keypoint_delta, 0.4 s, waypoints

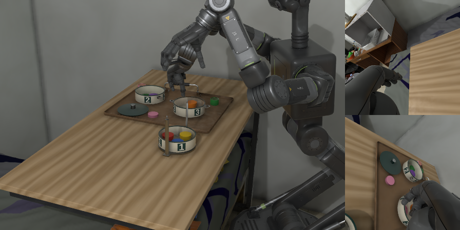R 26 635 1664, 15 98 9, -56 1 83, 36, tips 16 11 125, 15 82 125, 7 44 75, -10 40 66, -21 39 60. L 38 408 1292, 0 100 0, 100 0 8, 96, tips 15 12 123, 21 -106 124, 4 -106 125, -13 -107 122, -28 -104 102. Base. Camera 832, 0 41 91, 100 -1 0

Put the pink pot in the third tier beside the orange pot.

R455499644497501495483501496t500500500i500501500m500500500r500500500l500500500 L500501499 B500500500
